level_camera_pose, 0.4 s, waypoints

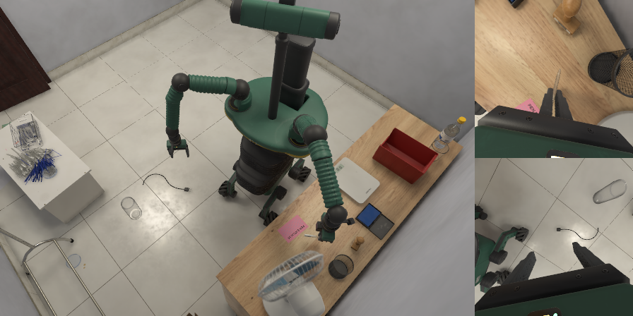R -371 1696 1061, 0 100 1, -100 0 -5, 88. L 357 1382 439, 0 100 -1, -15 -1 -99, 8. Base. Camera 1918, -1 85 52, 100 1 0
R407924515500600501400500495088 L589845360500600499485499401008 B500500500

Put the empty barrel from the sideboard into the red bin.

L615832383499600500474500403000
